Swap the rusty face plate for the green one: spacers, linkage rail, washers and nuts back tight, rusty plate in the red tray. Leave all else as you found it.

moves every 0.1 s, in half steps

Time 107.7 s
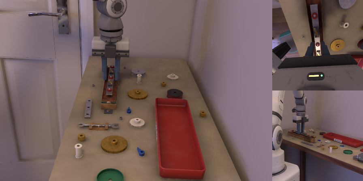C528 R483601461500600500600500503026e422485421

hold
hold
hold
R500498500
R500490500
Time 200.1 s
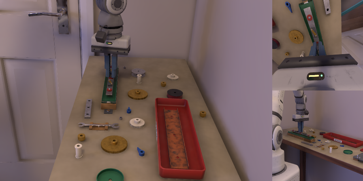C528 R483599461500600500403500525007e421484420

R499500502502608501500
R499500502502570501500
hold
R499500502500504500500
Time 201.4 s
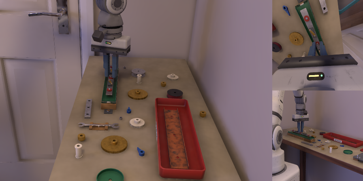C528 R483598461500600500401500514013e421484421

R500500500500384500500
R500500500500386500500
R500498500500386500500
R500500500500384500500
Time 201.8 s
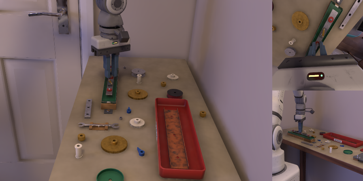C528 R483598461500600500423500436013e421484421

R500500500500384500500
R500500500500384500500
R500500500500384500500
R500500500500384500500
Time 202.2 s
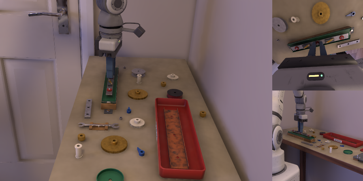C528 R483599461500600500496500400013e421484421

R500500500500386500500
R498498499500386500500
R498500499500384500500
R500500500501384498500
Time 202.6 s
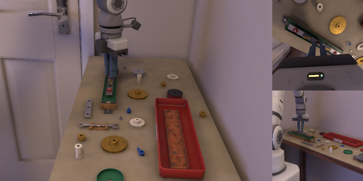C528 R483598461500600500571500430013e421484421

R500500500501384498500
R501498498498384499500
R501498498498386499500
R500500500500386500500
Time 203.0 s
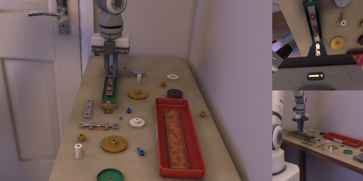C528 R483598461500600500600500495013e421484421

R500500500500384500500
R500500500500384500500
R499500502500384500500
R500500500500384500500
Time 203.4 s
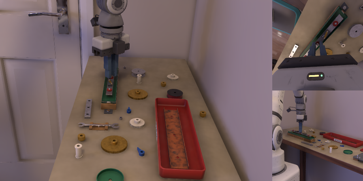C528 R483599461500600500563500578013e421484421

R500500500501392498500
R500500500501432498500
R498500499500474500500
hold
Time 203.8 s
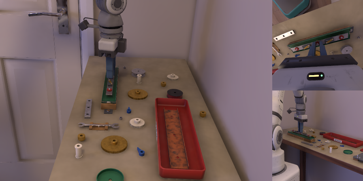C528 R483599461500600500517500599013e421484421

hold
R500498500500500500487
hold
hold
R500500500
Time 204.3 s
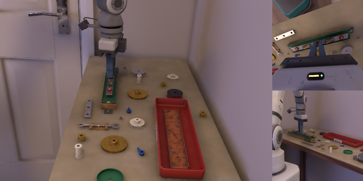C528 R483598461500600500516500599008e421484421

hold
hold
R500500500500508500500
R500500500500546500500
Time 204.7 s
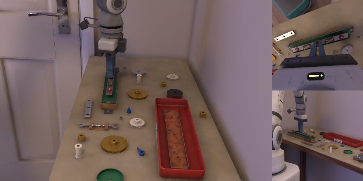C528 R483598461500600500521500598007e421484421

R500500500500588500500
R500500500500608500500
R500500500500612500500
R500500500500614500500
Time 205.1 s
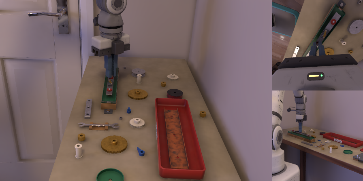C528 R483598461500600500583500555007e421484421

R501500498500614500500
R501500498500614500500
R498500499500614500500
R498500499500614500500
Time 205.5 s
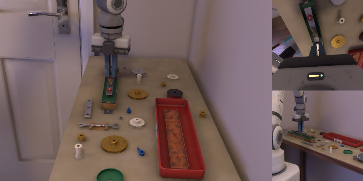C528 R483598461500600500599500486007e421484421

R498500499500614500500
R498500499502614501500
R498500499502614501500
R498500499499614502500
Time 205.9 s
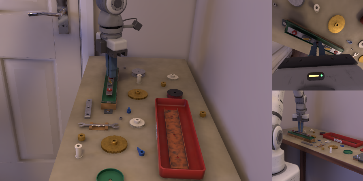C528 R483599461501600500548500412007e421484420

R498500499499612502500
R498500499502612501500
R497500501502614501500
R497500501500614500500
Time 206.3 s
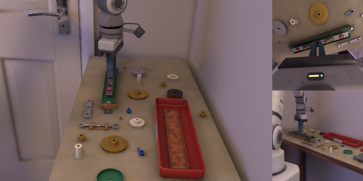C528 R483599461500600500469500405007e421484420

R497500501500610500500
R497500501502590501500
R497500501502568501500
R497500501502544501500
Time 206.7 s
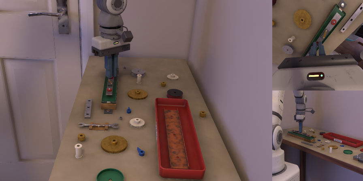C528 R483599461500600500421500438007e421484420

R499500502500528500500
R500500500500490500500
hold
hold
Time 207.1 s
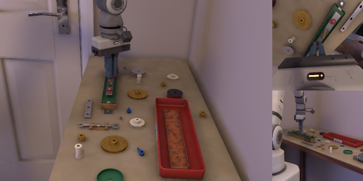C528 R483599461500600500422500437007e421484420

hold
hold
R500500500500498500510
R500500500500498500509
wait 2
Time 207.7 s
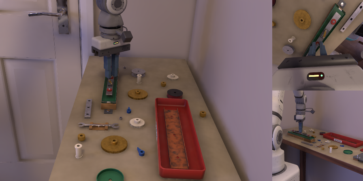C528 R483599461500600500423500437016e421484420

hold
hold
R500492500
R500480500500494500500
R501472510500476500500
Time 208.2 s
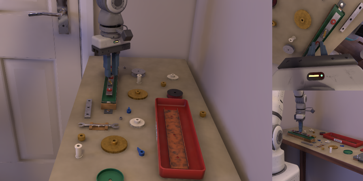C528 R483597461500600500424500435016e420484420

R505476534500448500500
R512486560500420500500
R518494580500402500500
R519500590500396500500
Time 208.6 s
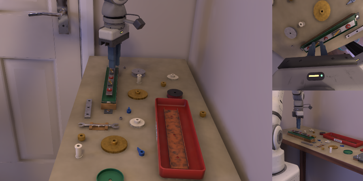C528 R485593472500600500466500406016e422486425

R518500594500392500500
R518500594500392500500
R518500594500392500500
R517506589501392498500
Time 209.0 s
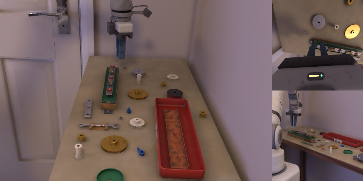C528 R489593489500600500533500405016e428494436

R516516579501390498500
R514530561500396500500
R508548536500404500500
R503554514500422500500
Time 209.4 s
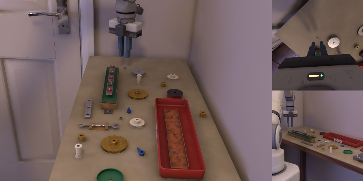C528 R492600505500600499593500462016e432503445

R501544503501444498500
R499528502501466498500
R500512500500484500500
hold
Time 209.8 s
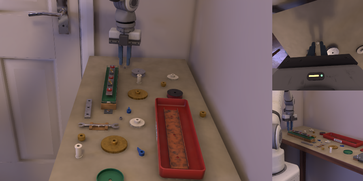C528 R492606505500600499600500490016e434506447

hold
hold
hold
R500506500
R500514500
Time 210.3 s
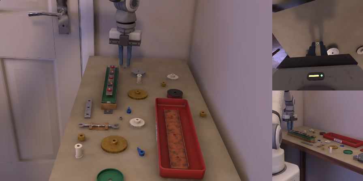C528 R492607505500600499600500490016e434506447

R498518499502498501500
R498516499
R500508500501500498500
hold
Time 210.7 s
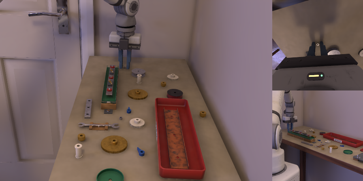C528 R492610505500600500600500491016e435507448

R500500500
hold
R500500500500500500484
hold
hold
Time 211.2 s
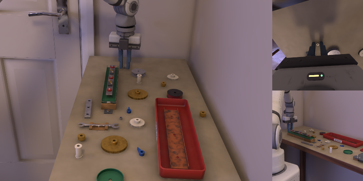C528 R492610505501600500600500491011e435507448

hold
hold
hold
R498498499
R498488499500496500500
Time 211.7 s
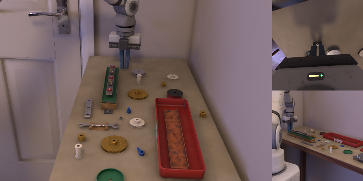C528 R492610505501600500600500491007e435507448

R500474500500488500500
R500460500500464500500
R501452498500438500500
R499448494500416500500
